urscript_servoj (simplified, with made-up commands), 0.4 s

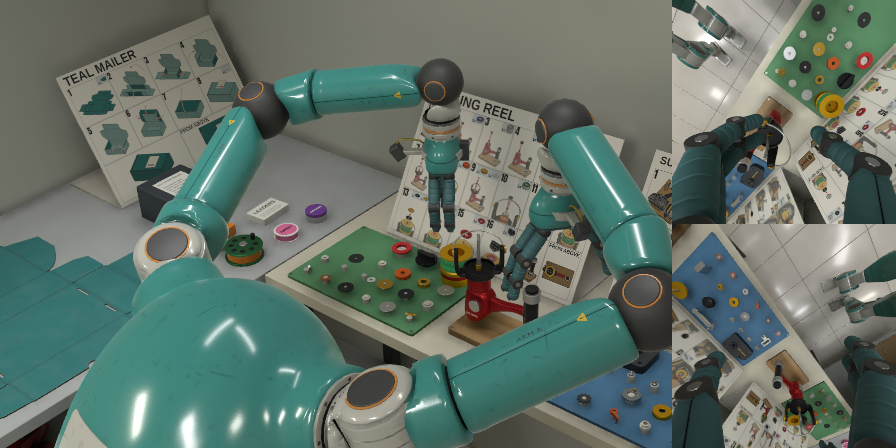R joints 133 67 -69 99 113 -106 -89, 482 -156 254, 1 0 -100, -90 43 0, 126, tips 0 -75 146, 12 74 147, -12 74 147. L joints 132 61 -77 88 -72 99 100, 543 140 208, 1 0 -100, 74 67 1, 52, tips 0 38 146, 12 -30 147, -12 -30 147. Torso joints 356. Base. Camera -537 -1011 1153, 51 69 -52, 77 -63 -8
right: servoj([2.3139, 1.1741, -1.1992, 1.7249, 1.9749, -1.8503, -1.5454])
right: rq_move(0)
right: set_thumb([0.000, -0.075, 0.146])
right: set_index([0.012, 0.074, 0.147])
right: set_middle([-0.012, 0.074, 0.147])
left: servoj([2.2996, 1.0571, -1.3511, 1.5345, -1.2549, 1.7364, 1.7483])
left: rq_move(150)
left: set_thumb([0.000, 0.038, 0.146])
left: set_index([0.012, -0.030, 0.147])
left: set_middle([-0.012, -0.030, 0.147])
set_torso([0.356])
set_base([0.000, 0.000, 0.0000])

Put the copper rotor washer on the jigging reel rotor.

right: servoj([2.3153, 1.1734, -1.1991, 1.7241, 1.9751, -1.8517, -1.5450])
left: servoj([2.1772, 1.3227, -1.3702, 1.7779, -1.2879, 1.6352, 1.5027])
left: rq_move(193)
left: set_thumb([0.000, 0.027, 0.145])
left: set_index([0.012, -0.022, 0.147])
left: set_middle([-0.012, -0.022, 0.146])
set_base([0.000, 0.000, 0.0001])
